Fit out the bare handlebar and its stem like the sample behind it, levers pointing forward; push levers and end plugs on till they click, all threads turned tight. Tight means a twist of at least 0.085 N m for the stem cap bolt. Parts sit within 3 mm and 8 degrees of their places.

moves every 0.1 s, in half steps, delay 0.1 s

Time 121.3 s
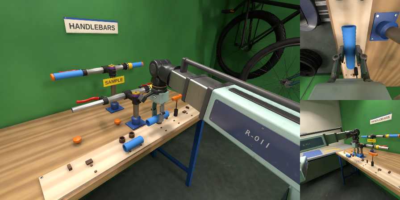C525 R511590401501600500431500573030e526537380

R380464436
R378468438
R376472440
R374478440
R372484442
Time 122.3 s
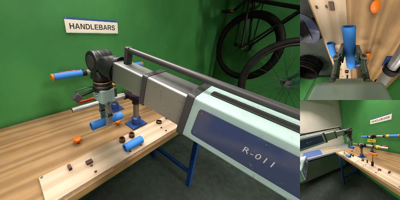C525 R456581376501600500432500573030e475528361

R370492446
R370492444
R370492448
R368488458
R368482474
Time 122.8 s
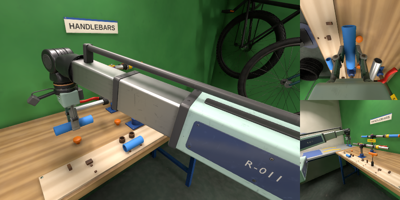C525 R432579366501600500432500573030e455526354

R378474500
R396470522
R438474536
R474484536
R500492524
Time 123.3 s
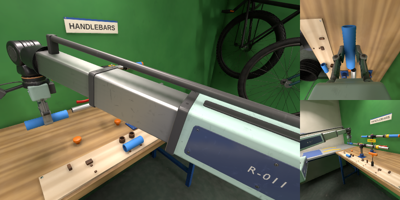C525 R411575368501600500431500573030e433522355

hold
hold
R500500502
hold
hold
hold
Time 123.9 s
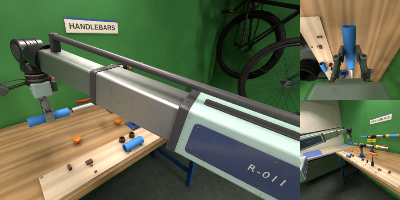C525 R411574370500600500431500573030e433521358

R508500508
R514500514
R518502518
R516500516
R514500514
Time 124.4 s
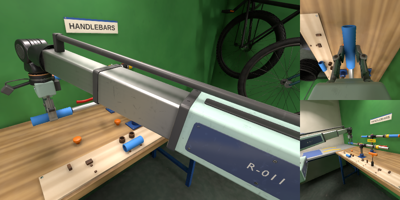C525 R413574372500600500432500573030e434521360

R512500512
R514500512
R514500512500500500490
R514500514500500500490
R514500514500500500490
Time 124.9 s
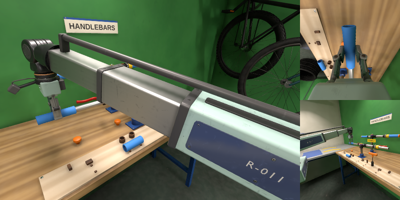C525 R416574375500600500431500573030e437521363

R514500514
R518500518
R522500522
R530500528
R544500542
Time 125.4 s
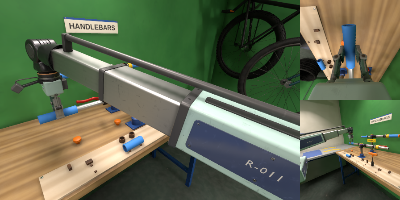C525 R418574377500600500431500573029e439521364

R558500554
R564500560
R572500568
R570500568
R558500556
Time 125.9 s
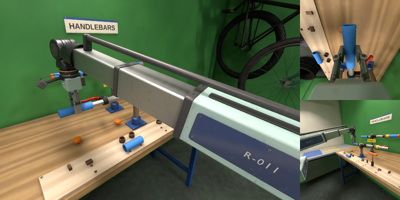C525 R430574388500600500431500573030e449521373

R540500538
R528500528
R520500520
R516500516
R512500512
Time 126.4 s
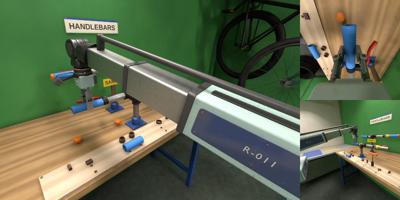C525 R438574395500600500431500573031e457521380

hold
hold
R504500504
R500500500500500500515
hold
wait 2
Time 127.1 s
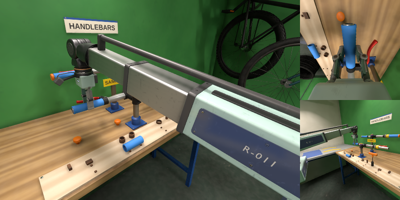C525 R438574396500600500431500573046e457521381

hold
hold
R500496498
R500480498
R504462498500500500504
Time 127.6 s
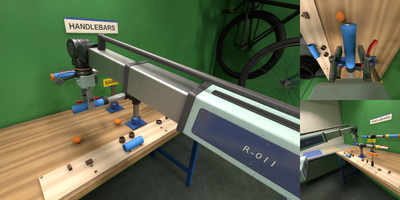C525 R438573396500600500431500573046e457521380

R526448490
R554446478
R582474460
R600506444
R606540432
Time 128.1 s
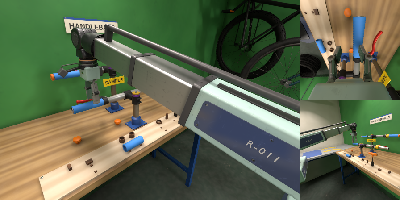C525 R449566390500600500431500573050e468515375

R608554430
R608564432
R608568440
R610572450
R608574460
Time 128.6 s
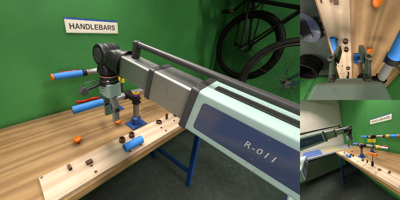C525 R471579377499600500431500573050e490526361

R600572472
R586564482
R566548492
R544532496
R524518498
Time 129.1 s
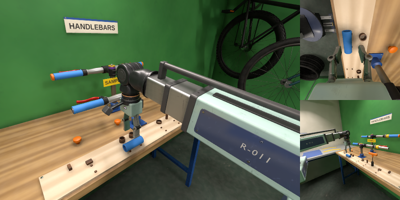C525 R488591373499600500431500573050e506537355

hold
hold
hold
R500518500
R500536500
R500552502
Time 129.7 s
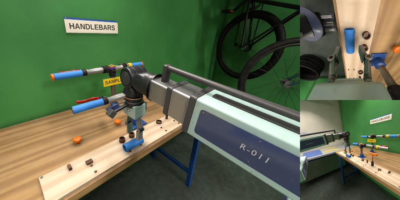C525 R489593373500600500431500573050e507540355

R500556500
R500546500
R500534500500500500480
R500518500
hold
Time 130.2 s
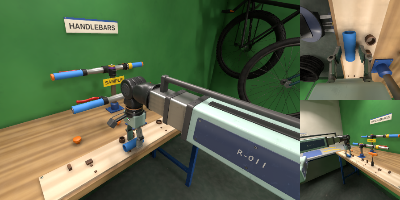C525 R489602373500600500431500573050e507546355

hold
hold
hold
hold
hold
R500482500
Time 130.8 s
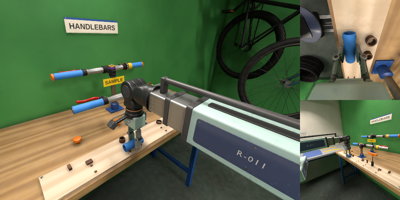C525 R489603373500600500431500573030e507547355

R504464506
R514448528
R528444556
R542446584
R552448602
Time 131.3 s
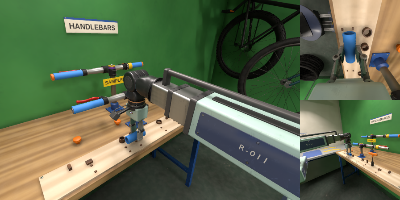C525 R492595378500600500431500573030e509541358

R556450610
R558450614
R560452614
R560456616
R560462618
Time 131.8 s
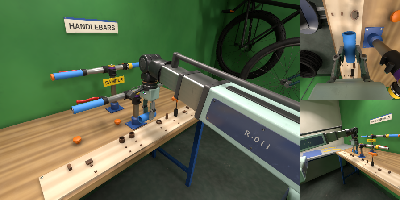C525 R504585400499600499431500573030e517533378

R558466620
R558474622
R558478622
R558484624
R558486624
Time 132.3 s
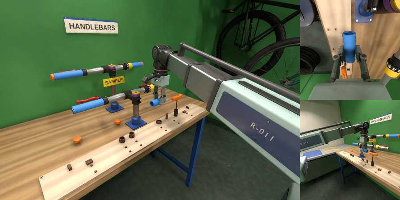C525 R516579425499600499431500573030e526526401

R558488624
R558488624
R558488624
R558488624
R558488624
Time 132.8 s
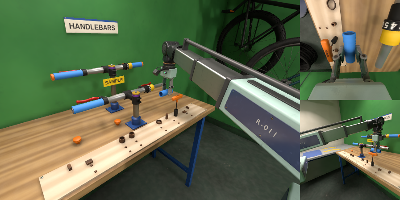C525 R528576451499600499431500573030e535524425

R556488624
R552490626
R542490624
R516496616
R486500598
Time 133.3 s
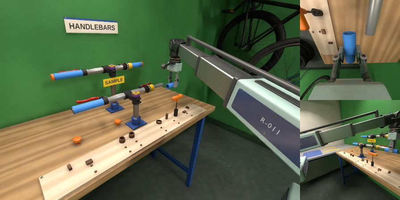C525 R539574479500600499431500573030e545521455

R466502560
R462502524
R474500500
hold
hold
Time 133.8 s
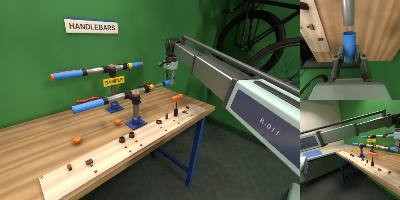C525 R534574486500600500431500573030e540521462

hold
hold
R492500492
R486500486
R482500482
R484498484
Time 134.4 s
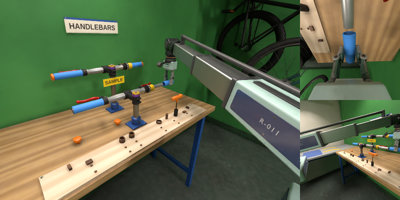C525 R532574485500600500431500573030e538521461

R486500486
R488500488
R486500488
R486500488500500500490
R486500486500500500490
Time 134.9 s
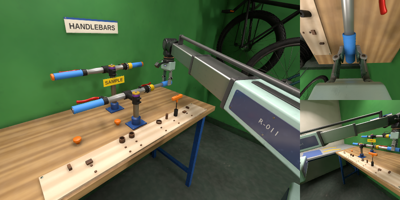C525 R529574482500600500431500573030e536521458

R486500486500500500490
R482500484
R480500480
R484500484
R482500482
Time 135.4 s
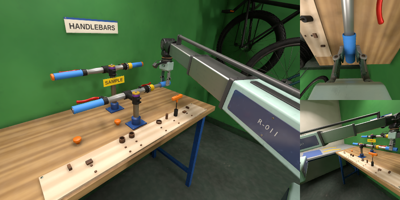C525 R526574479500600500431500573030e533521455

R472500472
R462500462
R456500458
R456500458
R464500466
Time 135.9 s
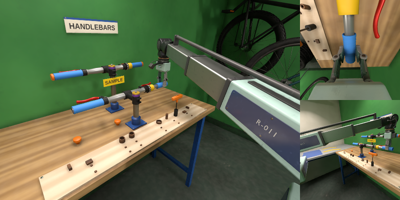C525 R520574472500600500431500573030e527521448

R474500474
R480500480
R484500484
R488500490
R490500492498500502500
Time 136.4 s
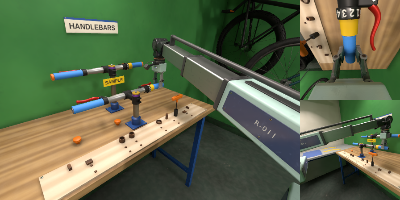C525 R515574468500600500431500573030e523521445

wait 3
R496500496498500502500
R500500500500500500515
R502500500
hold
hold
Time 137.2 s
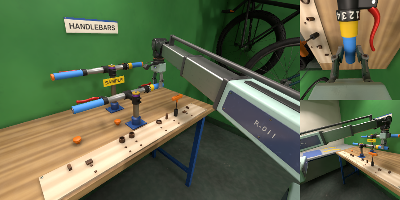C525 R515574468501600501431500572046e523521444

R502496502
R500482500
R498464496500500502503
R486446476498506512500
R470438450494512524500
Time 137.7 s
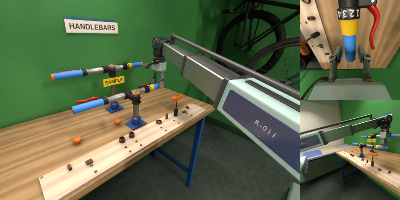C525 R515571468500600500431500573046e524517444

R454442420488518536500
R442450398484522546500
R436454384480524552500
R432456380478524554500
R432460378476524556500
